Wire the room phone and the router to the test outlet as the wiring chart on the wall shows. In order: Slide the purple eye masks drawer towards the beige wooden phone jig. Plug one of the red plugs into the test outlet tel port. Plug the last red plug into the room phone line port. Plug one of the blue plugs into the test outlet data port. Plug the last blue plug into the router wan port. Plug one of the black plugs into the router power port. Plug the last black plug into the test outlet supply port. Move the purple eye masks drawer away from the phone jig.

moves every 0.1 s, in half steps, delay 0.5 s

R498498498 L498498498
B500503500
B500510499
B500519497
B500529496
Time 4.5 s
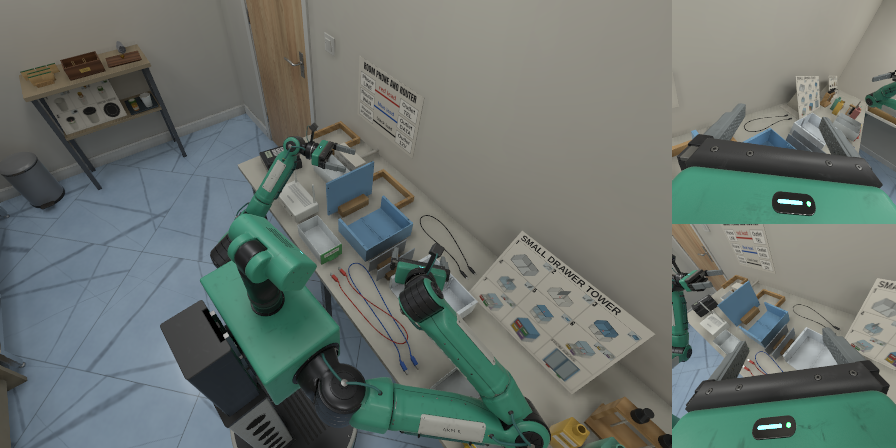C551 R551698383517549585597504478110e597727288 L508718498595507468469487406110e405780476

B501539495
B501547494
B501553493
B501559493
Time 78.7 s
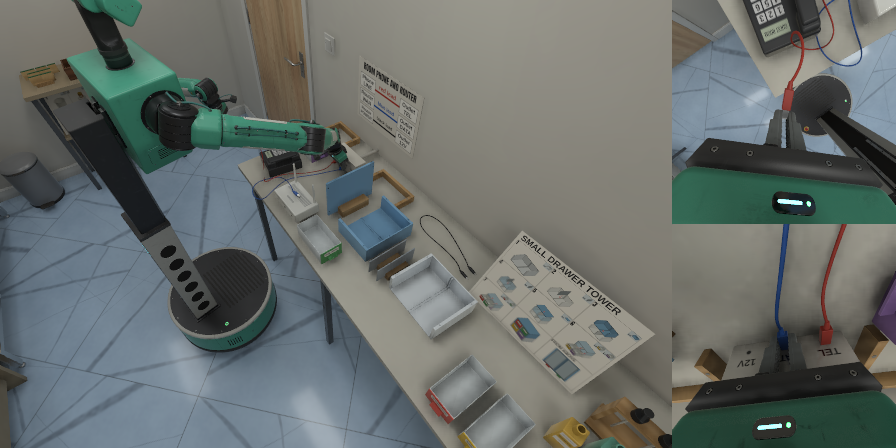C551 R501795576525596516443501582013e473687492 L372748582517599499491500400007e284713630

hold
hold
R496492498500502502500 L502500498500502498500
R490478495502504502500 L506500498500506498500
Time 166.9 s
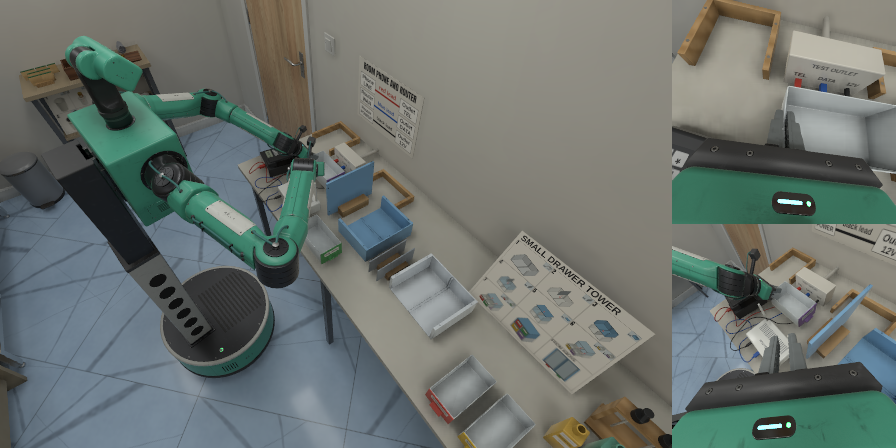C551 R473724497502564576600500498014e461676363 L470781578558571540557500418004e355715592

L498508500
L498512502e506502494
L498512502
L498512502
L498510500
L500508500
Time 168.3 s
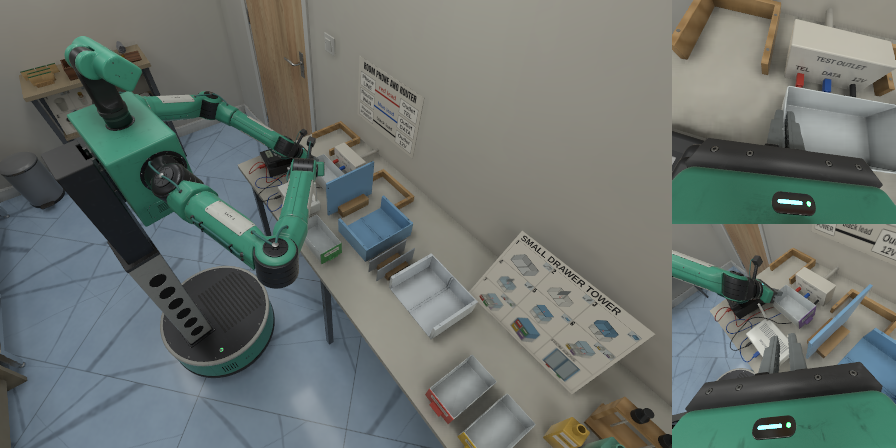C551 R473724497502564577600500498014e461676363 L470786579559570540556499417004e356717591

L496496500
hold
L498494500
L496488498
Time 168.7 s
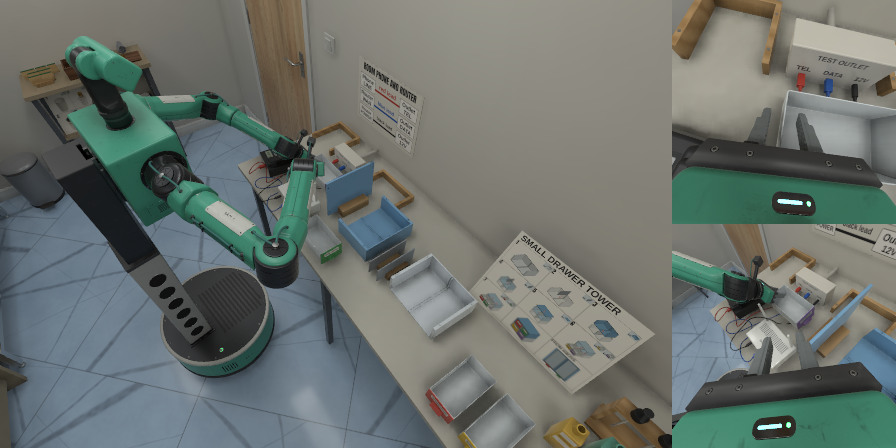C551 R473724497502564577600500498045e461676363 L470787579558571540557500418048e356717590

L494478498
L492472499
L490456497
L484434493
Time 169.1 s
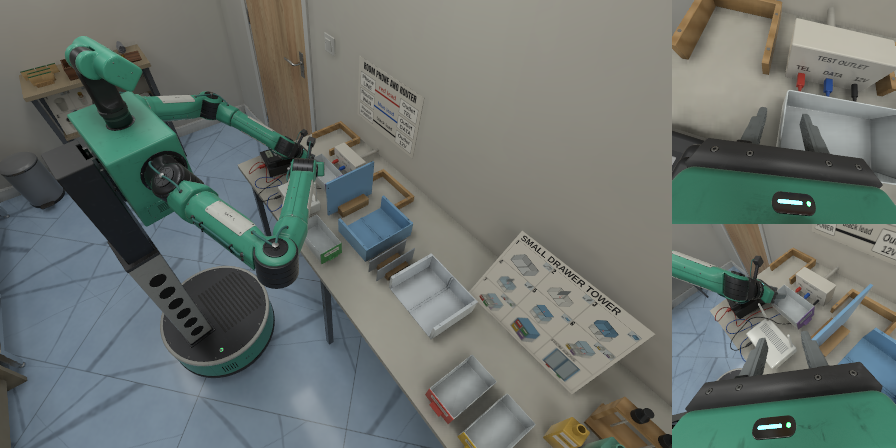C551 R473724497502564577600500498050e461676363 L470786579558571541557500418049e356717590

L473414490500502498500e484454531
L461402489502504496500e473448538
L447402489504504494500e463454540
L437410488504506494500e451460541
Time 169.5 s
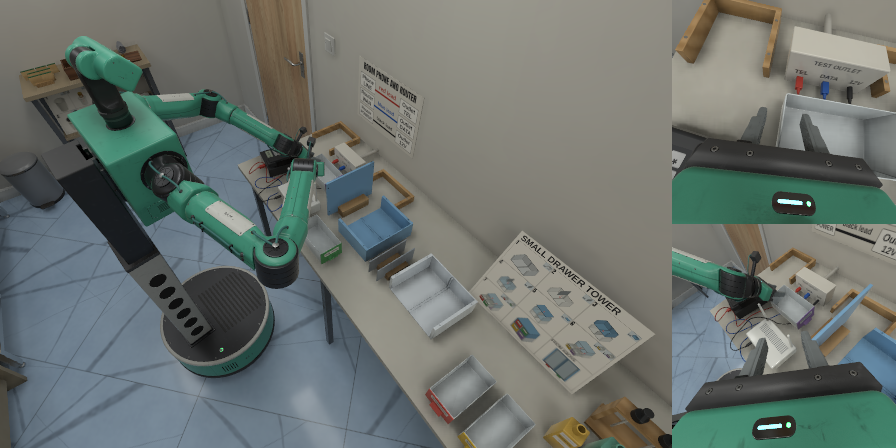C551 R473724497502564577600500498050e461676363 L469782578558571540557500418049e356716592

L435424490504506494500e452466535
L441440490502504494500
L454458493502504496500
L470474496
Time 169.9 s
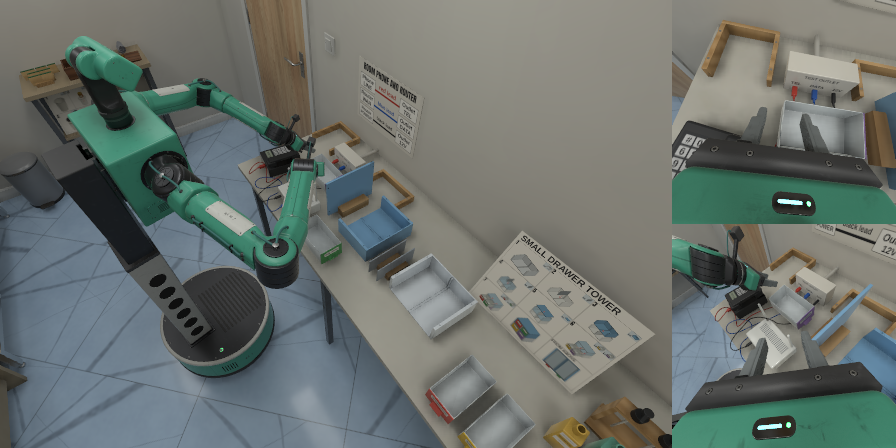C551 R473724497502564577600500498050e461676363 L463763576560569540555500417049e351707598

L484486497
L492494499
hold
L496498500500500498500
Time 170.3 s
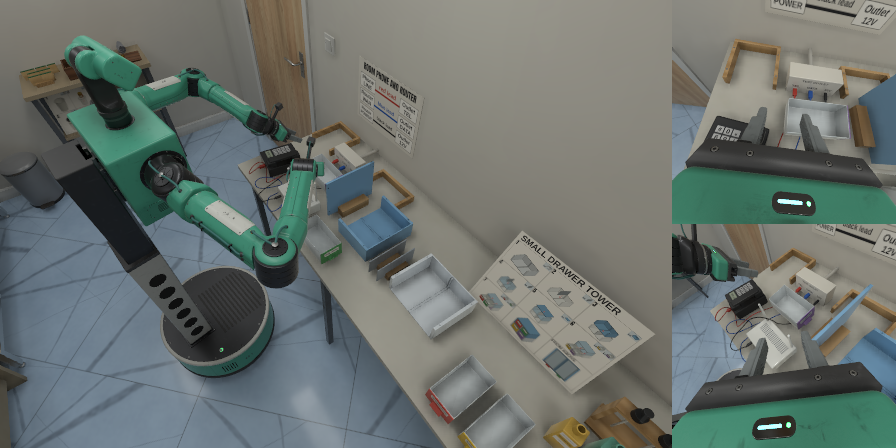C551 R472724497502564577600500498050e461676363 L450747574565565539552500415049e341699606

hold
hold
hold
hold
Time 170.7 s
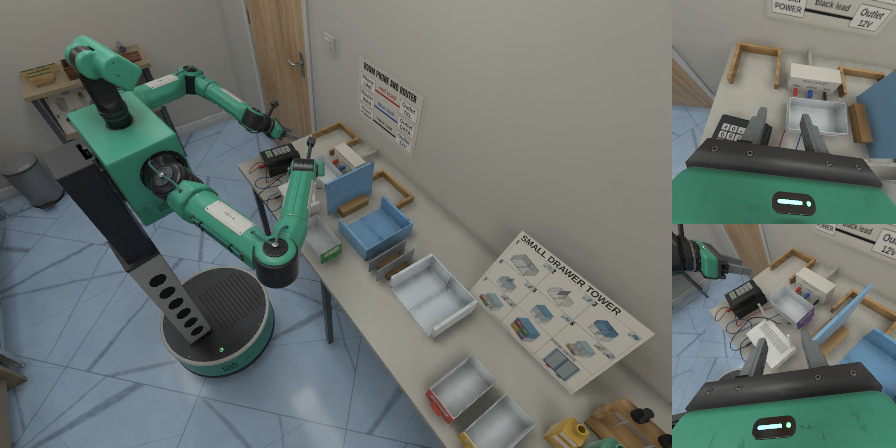C551 R473724497502564577600500498050e461676363 L447745574565565539551500414049e338698608

hold
hold
hold
hold
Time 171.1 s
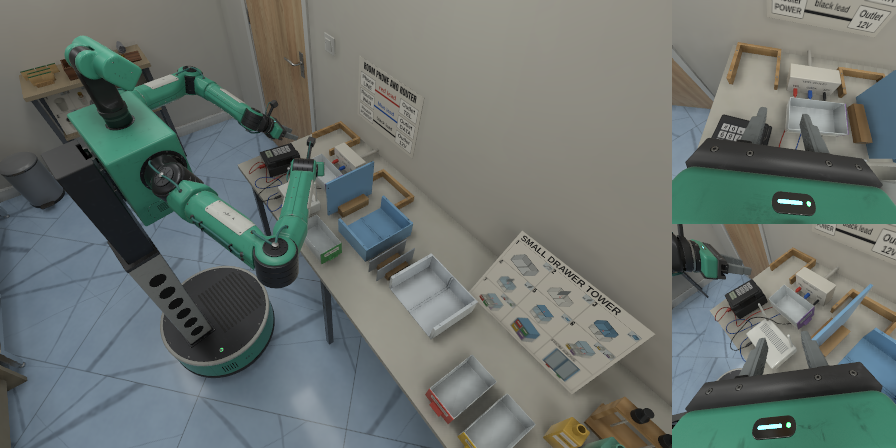C551 R473724497502564577600500498050e461676363 L447745574566564539551500414049e337698608

hold
hold
hold
hold
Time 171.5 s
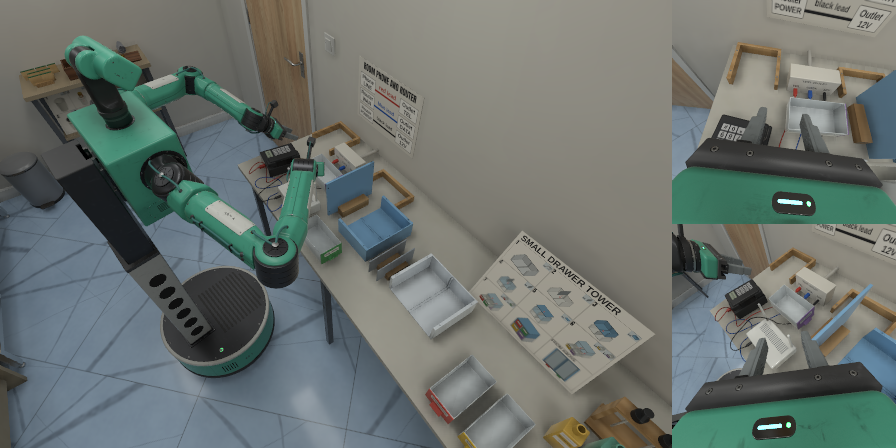C551 R473724497502564577600500498050e461676363 L447745574566564539551500414049e337698608

hold
hold
hold
hold
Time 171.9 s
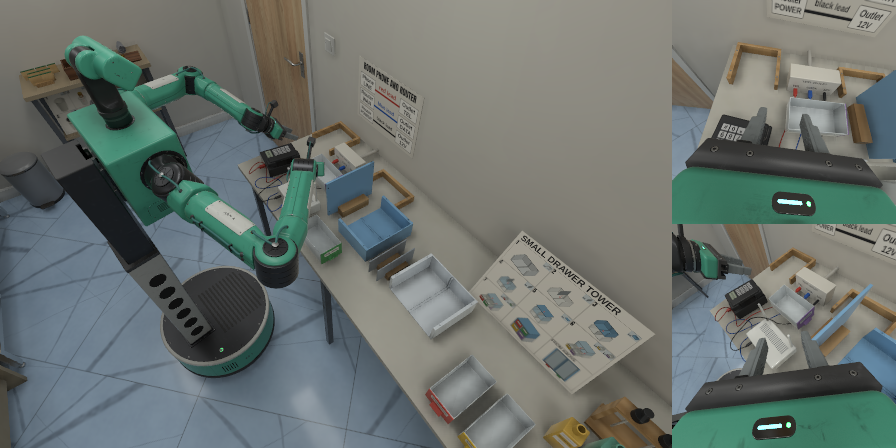C551 R473724497502564577600500498050e461676363 L447745574566564539551500414049e337698608

done
